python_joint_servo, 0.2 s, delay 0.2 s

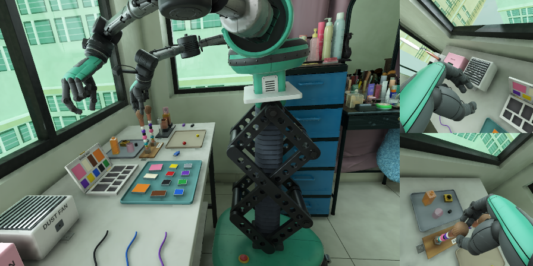R joints 85 -4 -94 76 51 -106 123, 485 83 200, 2 0 -100, 71 -70 1, 24, tips 15 26 124, 24 66 125, 6 65 125, -10 42 57, -22 41 52. L joints 118 66 -117 108 -119 90 -78, 501 378 287, 0 0 -100, -50 -87 -1, 24, tips 15 -27 125, 24 -67 126, 6 -67 125, -10 -40 66, -21 -39 60. Torso joints 302. Base. Camera 59 938 414, 20 -92 -34, -98 -18 -8
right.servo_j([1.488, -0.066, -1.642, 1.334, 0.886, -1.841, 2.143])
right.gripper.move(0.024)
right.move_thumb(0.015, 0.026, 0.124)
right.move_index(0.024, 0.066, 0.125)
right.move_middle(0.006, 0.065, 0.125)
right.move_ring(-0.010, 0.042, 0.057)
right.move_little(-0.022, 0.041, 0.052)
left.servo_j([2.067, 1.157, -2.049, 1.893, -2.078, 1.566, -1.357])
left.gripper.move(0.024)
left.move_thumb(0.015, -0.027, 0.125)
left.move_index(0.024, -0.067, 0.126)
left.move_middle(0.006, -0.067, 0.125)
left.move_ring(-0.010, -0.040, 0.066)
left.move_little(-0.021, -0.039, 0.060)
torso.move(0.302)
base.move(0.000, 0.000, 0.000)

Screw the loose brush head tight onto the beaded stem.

right.servo_j([1.450, -0.182, -1.595, 1.122, 0.924, -1.966, 2.301])
right.gripper.move(0.027)
right.move_thumb(0.015, 0.024, 0.124)
right.move_index(0.023, 0.068, 0.125)
right.move_middle(0.006, 0.066, 0.125)
right.move_little(-0.022, 0.040, 0.052)
left.servo_j([2.064, 1.155, -2.051, 1.891, -2.079, 1.562, -1.355])
left.gripper.move(0.025)
left.move_ring(-0.010, -0.040, 0.065)
torso.move(0.303)
